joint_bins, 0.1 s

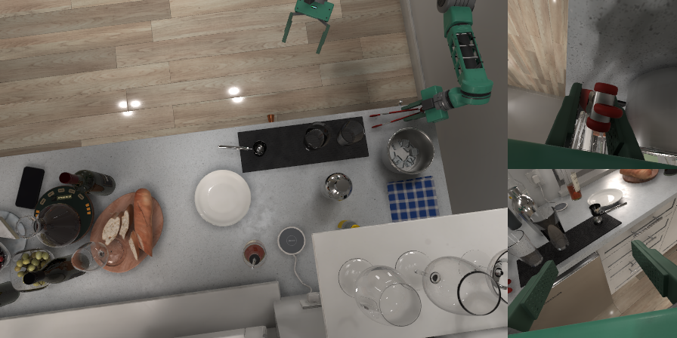R joints -7 -30 69 105 135 96 -19, 514 -240 1105, 89 -16 -42, -18 -98 0, 104. L joints 6 28 57 26 81 -124 -24, 647 159 962, 19 -58 -79, 95 32 0, 29. Torso joints 184. Base. Camera 1071 -304 2282, -11 -2 -99, -16 99 0

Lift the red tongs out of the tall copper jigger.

128 128 128 128 128 128 128 255 128 132 130 125 130 125 132 67 128 128 128 128
